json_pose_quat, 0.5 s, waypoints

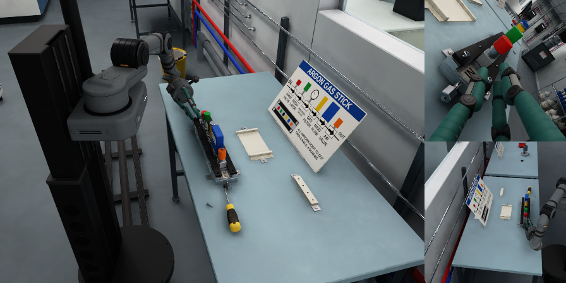R 322 275 60, 41 -90 -17, 8 -15 99, 22. Base. Camera 406 -991 846, -1 81 -59, 100 1 0
{"arm": {"position": [0.322, 0.275, 0.060], "rotation": [0.630, 0.746, 0.166, 0.136], "gripper": 0.022}, "base": [0.000, 0.000, 0.000]}

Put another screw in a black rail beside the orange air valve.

{"arm": {"position": [0.322, 0.285, 0.090]}}
